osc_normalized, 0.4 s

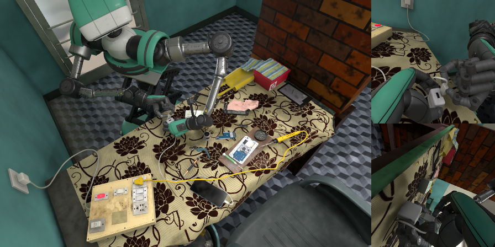R 261 341 75, 49 80 -36, -85 52 -1, 4, tips 18 33 106, 18 59 108, 7 45 63, -10 43 56, -22 42 51. L 267 340 29, -42 -63 -65, -83 55 0, 32, tips 15 -20 125, 25 -68 126, 5 -67 126, -10 -43 56, -22 -41 51. Camera 799 755 937, -50 -30 -81, -44 90 -7

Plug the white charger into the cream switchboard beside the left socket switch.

[0.009, 0.010, 0.004, -0.009, -0.011, -0.014, 1.00, 0.000, 0.000, 0.000, 0.000, 0.000, 0.000, 0.000, 0.000, 0.000, 0.000, 0.000, 0.000, 0.000, 0.000, 0.000, 0.000, 0.000, 0.000, 0.000, 0.000, 0.000, 0.63, 0.000, 0.000, 0.000, 0.000, 0.000, 0.000, 0.000, 0.000, 0.000, 0.000, 0.000, 0.000, 0.000, 0.000, 0.000]
